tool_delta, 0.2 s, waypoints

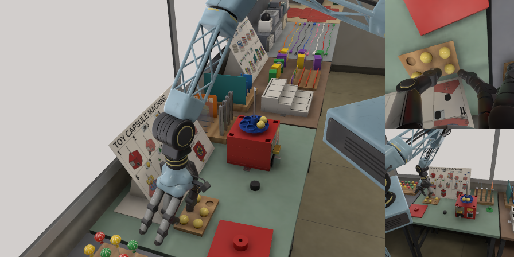R -78 733 743, 0 100 -1, -65 0 -76, 36, tips 0 -30 176, 30 125 157, 0 29 179, -30 125 157. Camera 785, -3 52 85, 100 7 0

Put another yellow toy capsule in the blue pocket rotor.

R500500515500500500501t500500500i500499500m500501500r500500500
